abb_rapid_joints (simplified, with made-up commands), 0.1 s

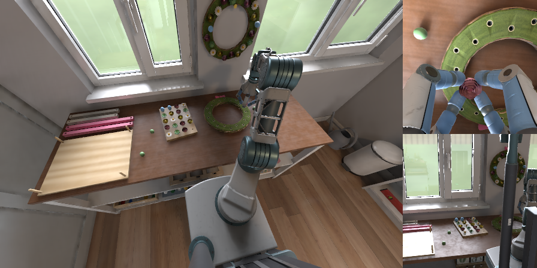R joints 38 -16 28 88 -1 64 -73, 586 -262 898, 0 1 -100, 62 78 0, 26, tips 0 -23 156, 23 0 157, 0 23 157, -22 0 157. Torso joints 529. Base. Camera 10 148 1490, 56 -12 -82, -21 -98 0
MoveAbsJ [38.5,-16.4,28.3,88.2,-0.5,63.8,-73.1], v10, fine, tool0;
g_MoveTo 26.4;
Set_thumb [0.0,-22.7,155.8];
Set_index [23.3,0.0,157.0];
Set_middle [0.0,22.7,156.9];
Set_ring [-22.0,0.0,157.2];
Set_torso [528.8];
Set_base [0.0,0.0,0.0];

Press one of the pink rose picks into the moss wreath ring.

MoveAbsJ [39.5,-14.8,32.5,83.9,-0.1,63.5,-76.0], v300, fine, tool0;
g_MoveTo 11.5;
Set_thumb [0.0,-2.8,145.0];
Set_index [-10.6,0.0,136.1];
Set_middle [0.0,-11.1,135.9];
Set_ring [12.8,0.0,135.3];
